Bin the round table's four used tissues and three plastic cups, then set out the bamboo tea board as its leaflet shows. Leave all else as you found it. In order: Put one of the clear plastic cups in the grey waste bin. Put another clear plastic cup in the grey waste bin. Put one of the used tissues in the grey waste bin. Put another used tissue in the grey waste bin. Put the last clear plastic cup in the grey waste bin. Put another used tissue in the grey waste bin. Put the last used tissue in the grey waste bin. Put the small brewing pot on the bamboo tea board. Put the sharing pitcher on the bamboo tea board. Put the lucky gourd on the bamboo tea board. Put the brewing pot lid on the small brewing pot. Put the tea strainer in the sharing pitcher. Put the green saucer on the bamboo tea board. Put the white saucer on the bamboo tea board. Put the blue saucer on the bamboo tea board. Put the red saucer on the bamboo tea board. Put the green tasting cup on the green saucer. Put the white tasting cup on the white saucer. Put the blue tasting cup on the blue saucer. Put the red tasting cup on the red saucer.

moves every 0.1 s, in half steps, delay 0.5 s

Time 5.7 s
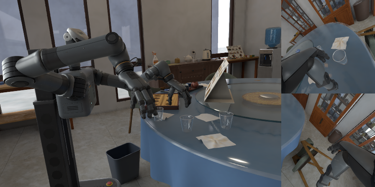C513 R493550416500600500556500417096t517487622i529606623m506607625r482607621e390511426 L545579514499600500414499551080t517502623i528405625m506405625r487459567e477559596

R500500502
L500500500
L498500500
hold
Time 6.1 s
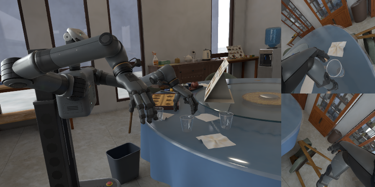C513 R493550409500600500556500417096t517487622i529606623m506607625r482607621e389512426 L549583501500600501415499553080t517502623i528405625m506405625r487459567e477557585

L500512500
L502528500
L504538497
L502536498
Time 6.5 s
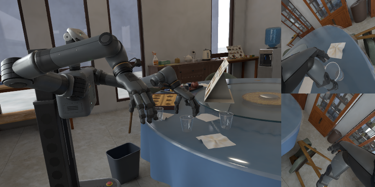C513 R493550409500600500556500417096t517487622i529606623m506607625r482607621e389512426 L549584500500600500415500553080t517502623i528405625m506405625r487459567e477557584

L500530500
L500524500t500498500m500501500
L500514500t500494500i500504500m500505500
hold
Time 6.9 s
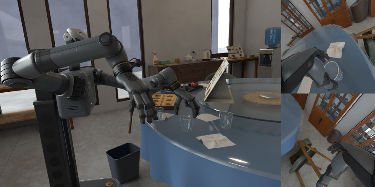C513 R493550409500600500556500417096t517487622i529606623m506607625r482607621e389512426 L549587500500600500415500553080t517502623i528405625m506405625r487459567e476558584

Lt500495500m500505500
Lt500495500i500504500m500505500
Lt500495500m500505500
Lt500495500i500504500m500505500
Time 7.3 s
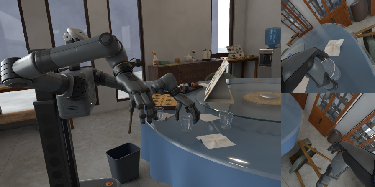C513 R493550409500600500556500417096t517487622i529606623m506607625r482607621e389512426 L549594499500600500415500553080t517501623i528405625m506405625r487459567e475561584

Lt500495500i500504500m500505500
Lt500495500m500505500
Lt500501500i500504500m500500499
Li500504500
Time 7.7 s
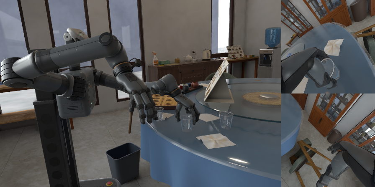C513 R493550409500600500556500417096t517487622i529606623m506607625r482607621e389512426 L549595499500600500415500553066t517494623i527411625m506412625r487459567e475562584

Li500504500
Li500504499
Li500505500m500500501
Li500501500
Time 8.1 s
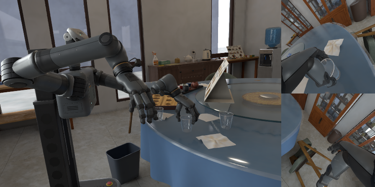C513 R493550409500600500556500417096t517487622i529606623m506607625r482607621e389512426 L549595499500600500415500553058t517490623i527415625m506417625r487459567e475562584

Lt500494500i500501500m500502500
Lt500492500r500500497
Li500502500m500503500
Li500504500m500503500r500500497
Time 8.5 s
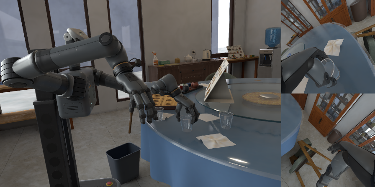C513 R493550409500600500556500417096t517487622i529606623m506607625r482607621e389512426 L550595499500600500415500553057t517492623i527420624m506416624r487459567e475562584

Lr500500497
Lr500500497
L500498502
L500482502
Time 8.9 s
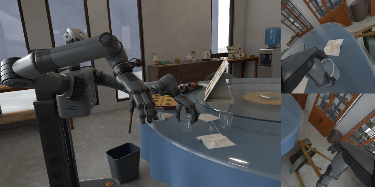C513 R493550409500600500556500417096t517487622i529606623m506607625r482607621e389512426 L550595499500600500415500553055t517489624i527420625m506416624r487459565e475562584

L499462506t501495500r500499499e508480509
L497446519
L492440536500498502500
L485440562503496504500e510482555
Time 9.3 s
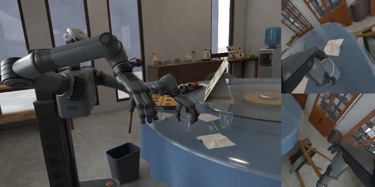C513 R493550409500600500556500417096t517487622i529606623m506607625r482607621e389512426 L550595499500600500415500553054t517489624i526421625m506417625r487459561e475562584

L475446586503494506500e508488576
L467454608505492505500e498502590
L459468619505490507500e489514594
L456480626508488509500e482510599
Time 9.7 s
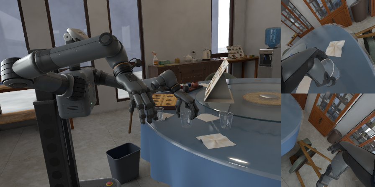C513 R493550409500600500556500417096t517487622i529606623m506607625r482607621e389512426 L549586502500600500415500553053t517489624i526421625m506418625r487458560e477558588

L455488628508488509500e474504602
L453494629507490507500e464506602
L451498631507490507500
L451502629505490507500
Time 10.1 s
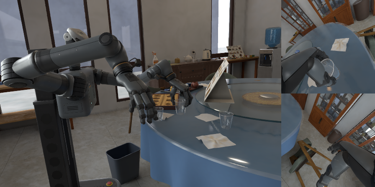C513 R493550409500600500556500417096t517487622i529606623m506607625r482607621e389511426 L544575522497600503412497548053t517489624i526421625m506418625r487458560e477558607

L450504627505492505500
L450506625505492503500
L448508626505492503500
L446510626502492502500
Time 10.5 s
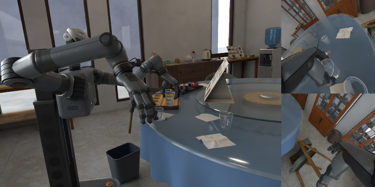C513 R493550409500600500556500417096t517487622i529606623m506607625r482607621e389511426 L534572550493600506409491540053t517489624i526421625m506418625r487458560e469560629

L444512626500492502500
L444514624500492500500
L443516622500494500500
L441518623500494498500
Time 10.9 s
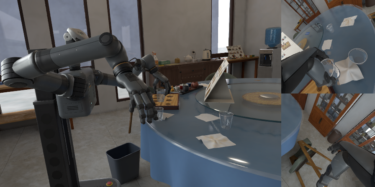C513 R493550409500600500556500417096t517487622i529606623m506607625r482607621e389511426 L524572574490599508407488535053t517489624i526421625m506418625r487458560e458563644

L441518623497494496500e373520519
L441526621497496496500e380540500
L443534618499496496500e391552484
L442548615499494496500e395554473
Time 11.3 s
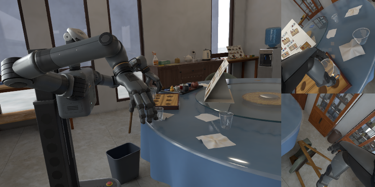C513 R493550409500600500556500417096t517487622i529606623m506607625r482607621e389511426 L511575605491599508405489528053t517489624i526421625m506418625r487458560e428564664

L441560609499494496500
L440574603499496496500
L442584594501496494500
L446594581501496494500
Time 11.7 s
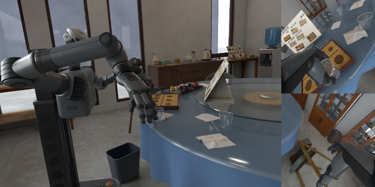C513 R493550409500600500556500417096t517487622i529606623m506607625r482607621e389511426 L498580632494600505403493525053t517489624i526421625m506418625r487458560e401572665

L446602571503496495500
L450610560503498495500
L453616552503498493500
L455620543503498493500
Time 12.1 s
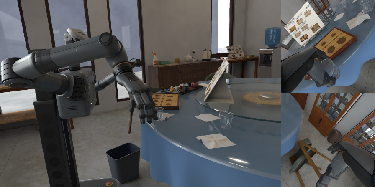C513 R493550409500600500556500417096t517487622i529606623m506607625r482607621e389512426 L487591652497600504403496522053t517489624i526421625m506418625r487458560e385580658

L458624536503498493500
L461624530505498493500
L462626525505498495500
L460628524505496495500
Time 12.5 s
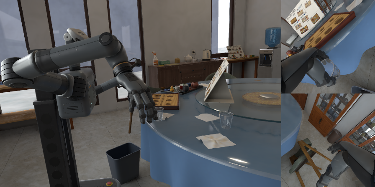C513 R493550409500600500556500417096t517487622i529606623m506607625r482607621e389512426 L474617669502600505402501520053t517489624i526421625m506418625r487458560e367588644

L461628521503494495500
L461628517503492495500
L460626516504488497500
L459624512502484498500
